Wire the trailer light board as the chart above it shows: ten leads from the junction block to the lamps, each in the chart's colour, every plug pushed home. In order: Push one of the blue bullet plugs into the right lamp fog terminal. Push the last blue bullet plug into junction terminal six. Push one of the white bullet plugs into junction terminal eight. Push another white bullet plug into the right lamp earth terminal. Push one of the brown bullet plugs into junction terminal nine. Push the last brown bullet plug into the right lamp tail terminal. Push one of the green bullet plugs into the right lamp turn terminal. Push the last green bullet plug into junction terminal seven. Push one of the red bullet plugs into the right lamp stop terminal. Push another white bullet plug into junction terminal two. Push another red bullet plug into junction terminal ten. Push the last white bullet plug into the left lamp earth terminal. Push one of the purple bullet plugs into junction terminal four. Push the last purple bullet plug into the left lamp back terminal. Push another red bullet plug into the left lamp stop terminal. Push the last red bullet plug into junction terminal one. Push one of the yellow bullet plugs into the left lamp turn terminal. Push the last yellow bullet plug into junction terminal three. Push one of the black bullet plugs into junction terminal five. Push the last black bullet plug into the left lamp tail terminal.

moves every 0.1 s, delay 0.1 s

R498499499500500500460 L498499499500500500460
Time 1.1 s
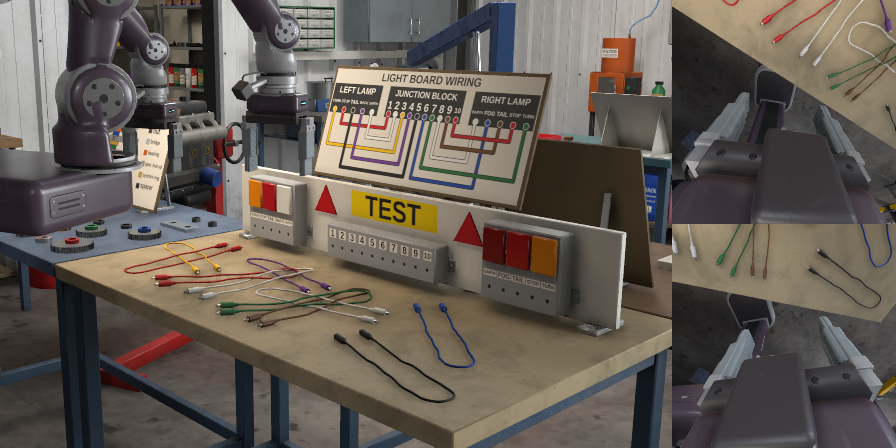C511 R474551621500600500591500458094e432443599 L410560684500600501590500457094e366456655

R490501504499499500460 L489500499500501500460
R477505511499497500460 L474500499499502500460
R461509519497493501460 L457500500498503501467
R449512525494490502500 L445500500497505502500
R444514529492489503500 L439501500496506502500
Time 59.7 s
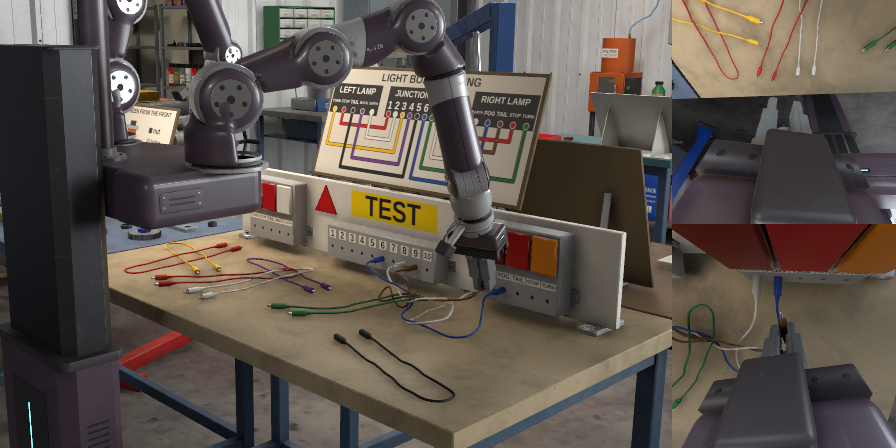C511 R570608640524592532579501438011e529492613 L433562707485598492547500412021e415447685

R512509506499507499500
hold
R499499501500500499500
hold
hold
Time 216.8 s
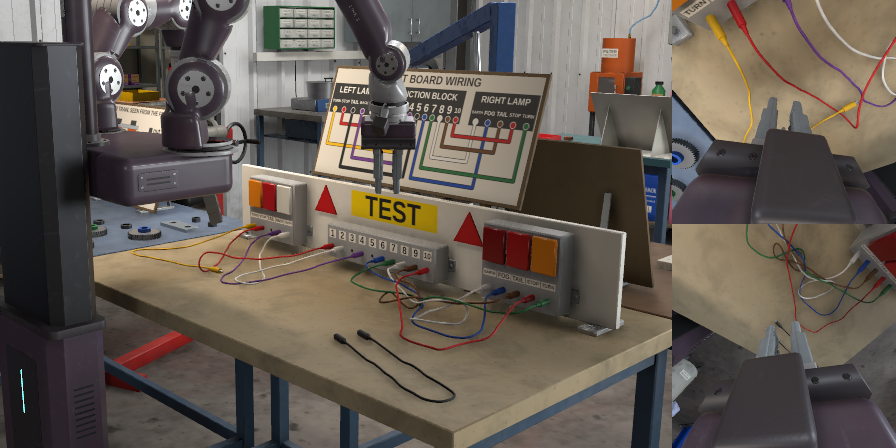C511 R522563641500599514600500496021e481450630 L429604764521598502503502400021e408480752

L475505453501537512500
L478506458502532510500
L483509464502526508500
L490511473501519505500
L497512482500512502500
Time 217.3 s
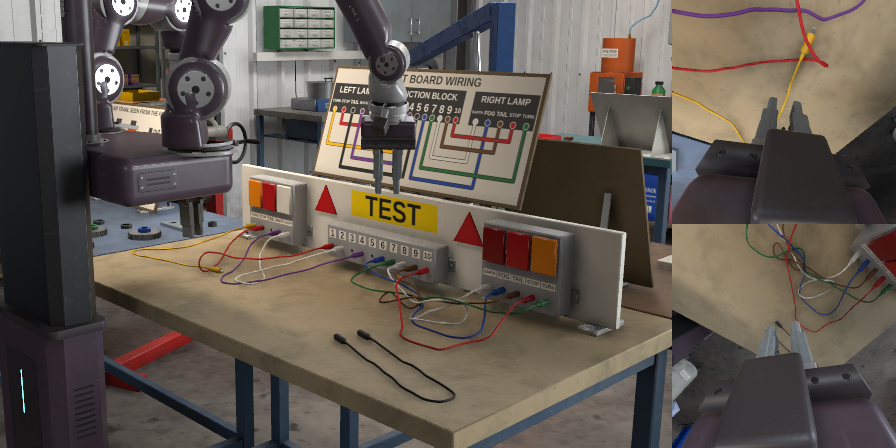C511 R522563641500599514600500496021e481450630 L418608743503600499447501415021e410481738

L500508491500506500500
hold
hold
L498499499
hold
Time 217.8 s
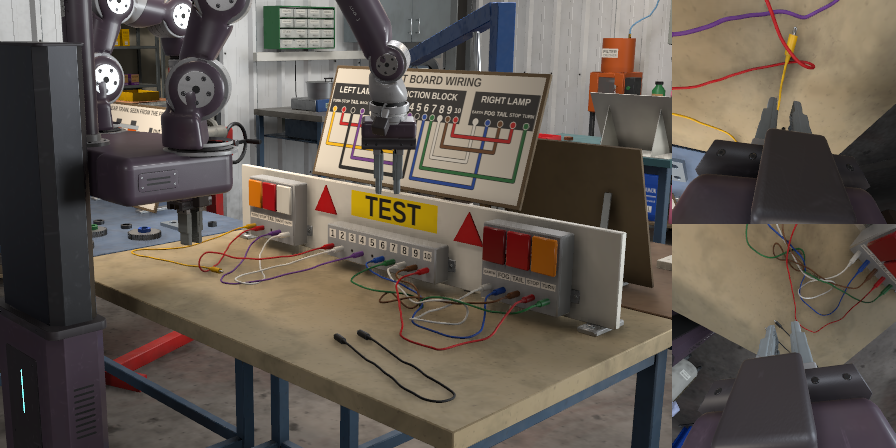C511 R522563641500599514600500496021e481450630 L418611740502600499441500419021e411484734

L499501500500500500496
L500510502500498500500
L501519504500495500500
L502520504500495500500
L501517502
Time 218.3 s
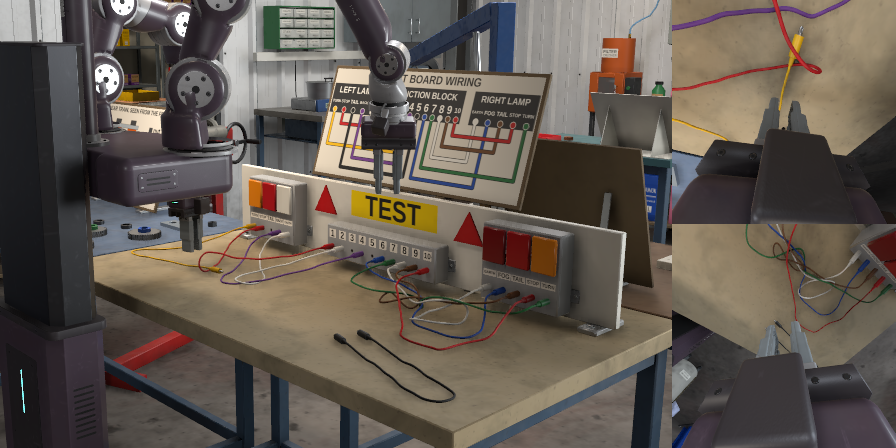C511 R522563641500599514600500496021e481450630 L419616741501600499444500417017e411489735

L500514501
L499511499
L499510500
L499509500
L499507500
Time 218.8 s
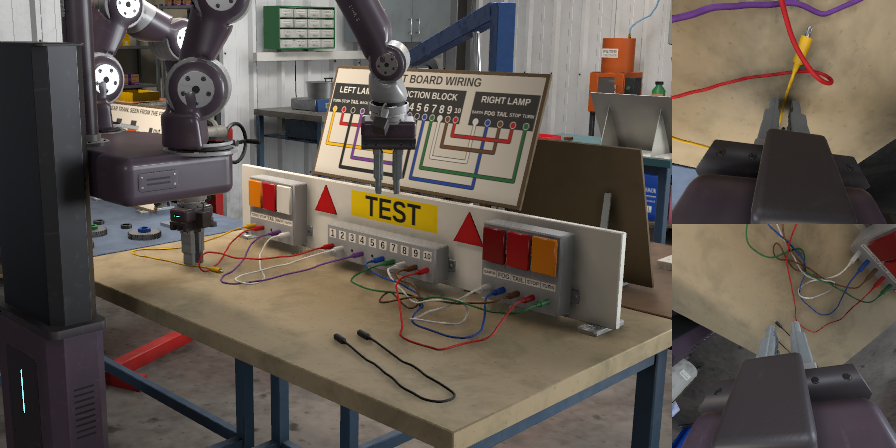C511 R522563641500599514600500496021e481450630 L419624741501600499445500416017e412497736

L499504500
L499502500
L499500500500499500500
L499500499
L499500499500500500483
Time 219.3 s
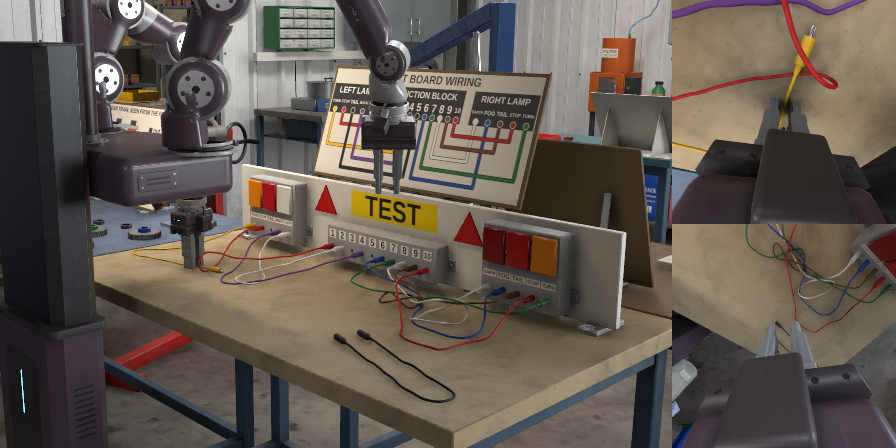C511 R522563641500599514600500496021e481450630 L419625741501600499446500416017e412499736

hold
hold
hold
hold
hold
hold
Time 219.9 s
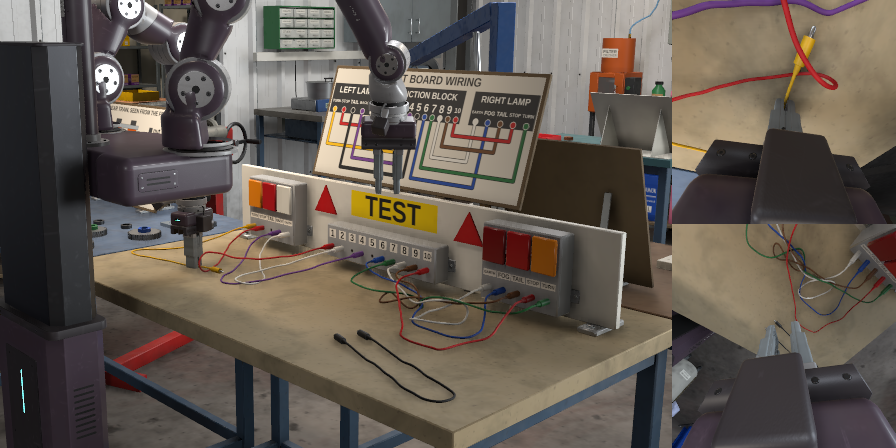C511 R522563641500599514600500496021e481450630 L419625741501600499446500416003e412499736

hold
L496492501
L493486503
L486487509
L477493514
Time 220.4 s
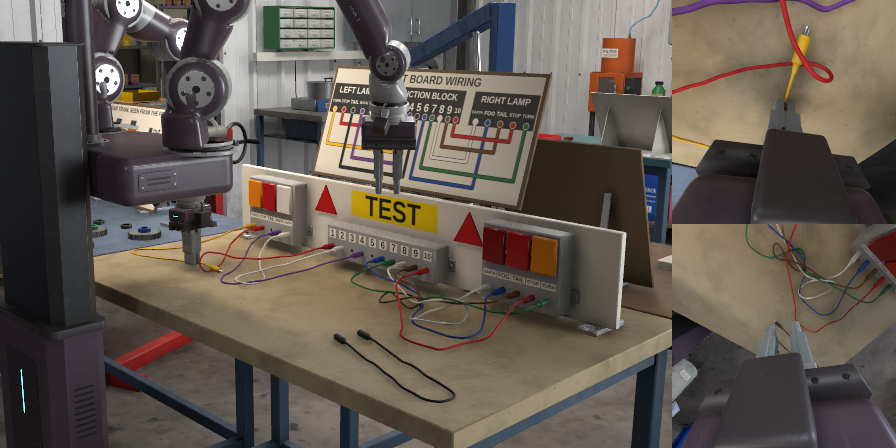C511 R522563641500599514600500496021e481450630 L418622742502600499445500416003e411496736

L471500518
L470505518
L476508514
L485509509501500500518
hold
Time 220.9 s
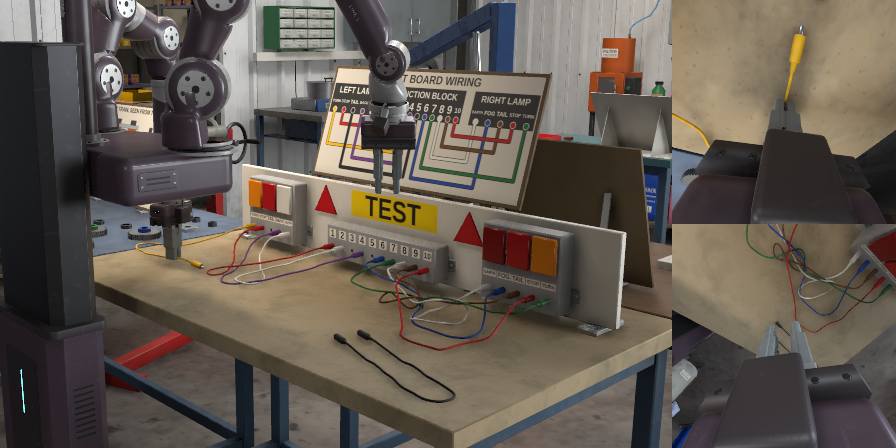C511 R522563641500599514600500496021e481450630 L405623750502600498446500416003e400496744

L498501501
hold
L499498500
L499492500
L501485499
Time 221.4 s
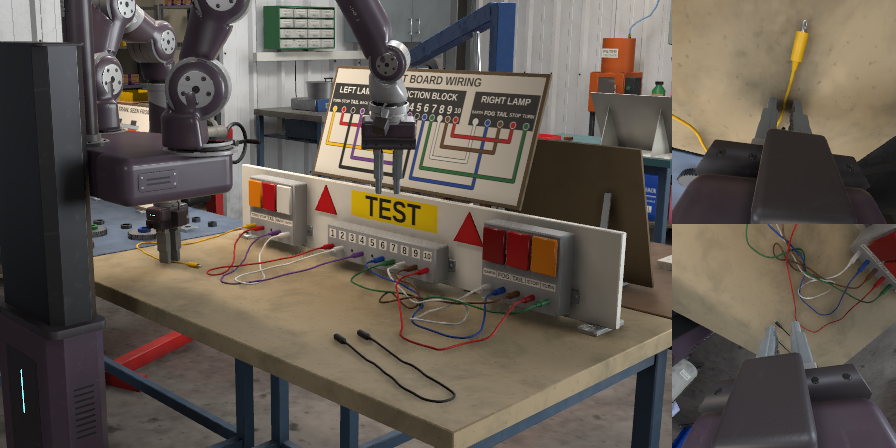C511 R522563641500599514600500496021e481450630 L404624751502600499446500416021e398498744

L507479494498500497500
L515476488496500494500
Re499500500 L523478482494500491500e507480498
Re498500500 L529482477492500489500e508486496
L526487479493500490500
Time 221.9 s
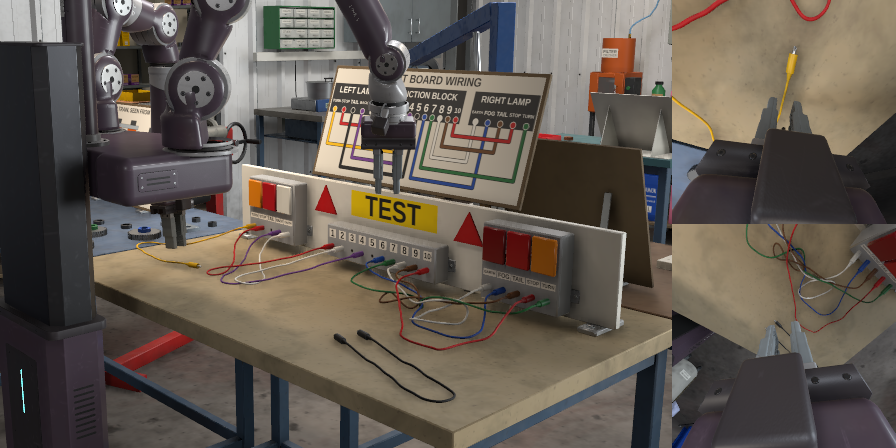C511 R522563641500599514600500496021e481450630 L410614747509599495446501416021e400488743

L520491484494500492500
L511495490
hold
hold
hold
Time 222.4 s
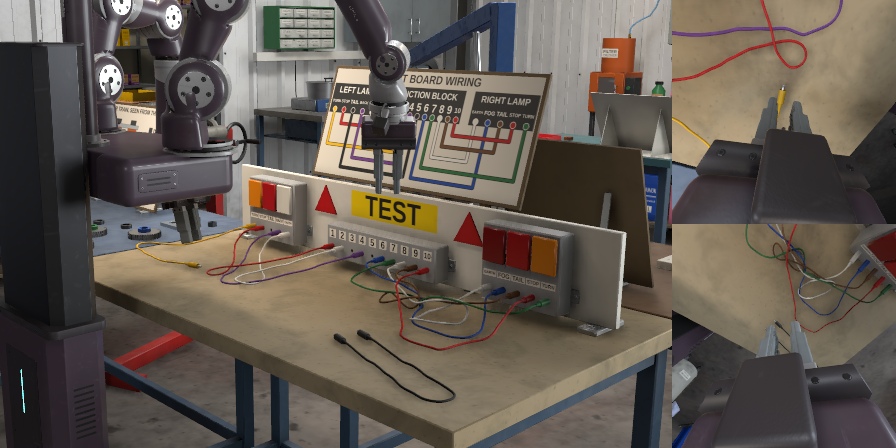C511 R522563641500599514600500496021e481450630 L419610740520597487446500416021e403485741

L499500500500500499500
L499501500
L498510502
L497520503
L496526503500499500500
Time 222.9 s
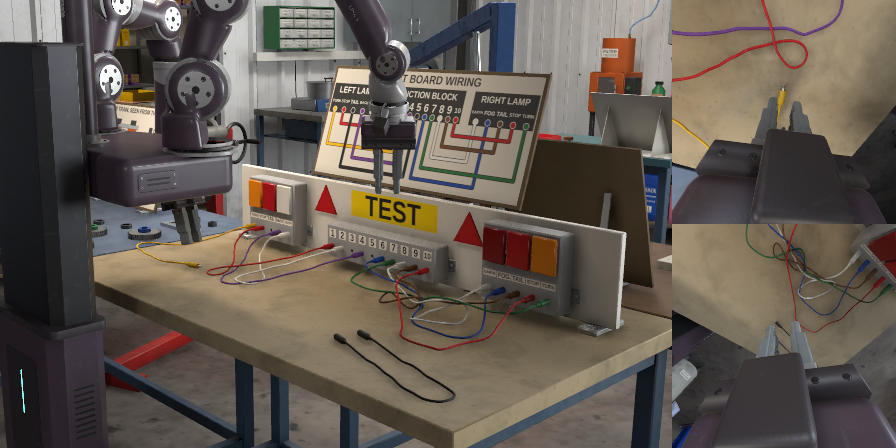C511 R522563641500599514600500496021e481450630 L419612741520597487446500416021e402487742

L497526502
L498521501
L499514500
L499508499
L499504499
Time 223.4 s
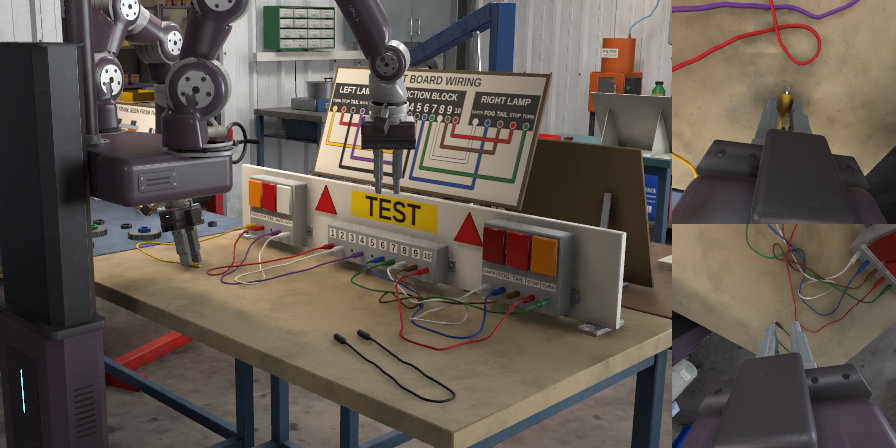C511 R522563641500599514600500496021e481450630 L418624742520597487446500416021e402499744

L499502500
hold
L499502500499500500479
hold
hold
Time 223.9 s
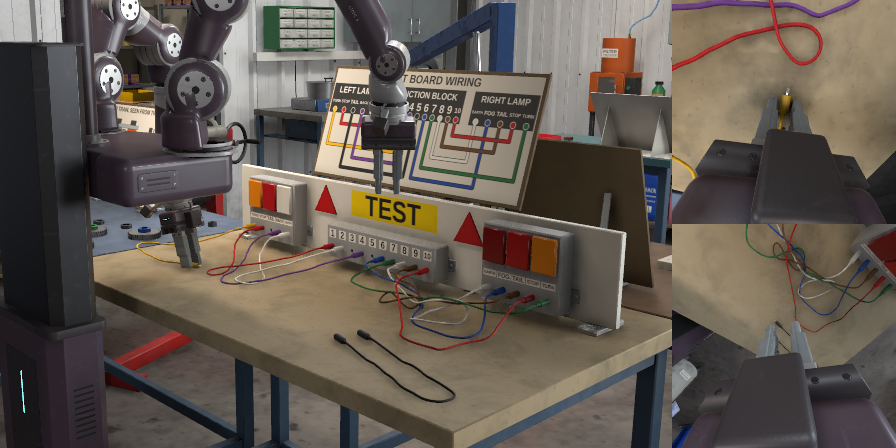C511 R522563641500599514600500496021e481450630 L418625742521597487446500416014e402500744

hold
hold
L498502498500500500500
hold
hold
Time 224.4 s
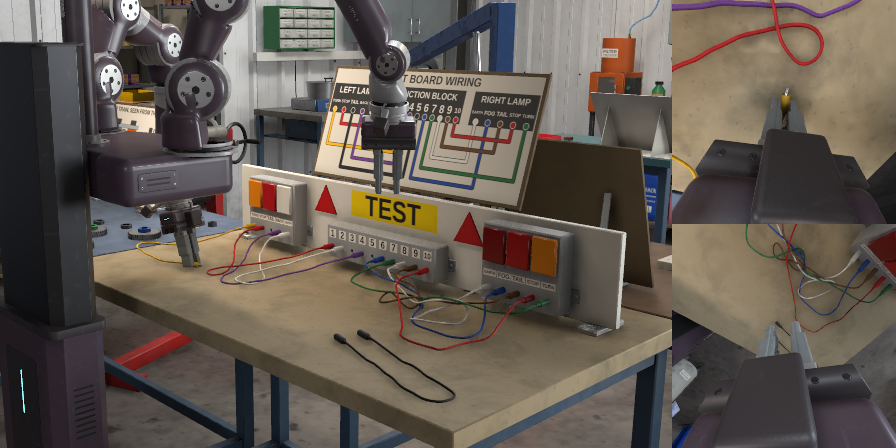C511 R522563641500599514600500496021e481450630 L418625742521597487446501416011e402500744

L501488498
L506472497499499500500
L519460495500494500500
L532458490500488500500
L544463488499483500500
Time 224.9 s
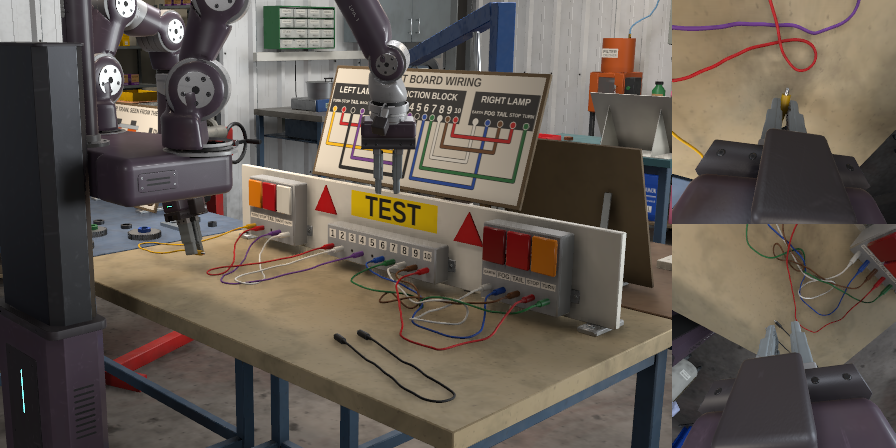C511 R522563641500599514600500496021e481450630 L422615741521597488450500414011e405490741

L550471486499479499500
L554479486499476499500
L556484486500474499500
L558490485500472499500
L558494484500470499500
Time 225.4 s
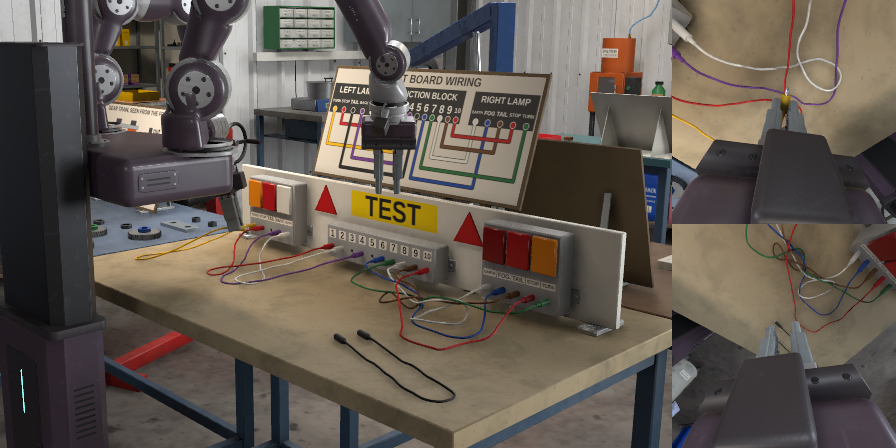C511 R522563641500599514600500496021e481450630 L451600733524597499492501400011e424477723

L557499485500470499500
L558503485500471499500
L558507486500472499500
L557510487500473499500
L555516490500475498500
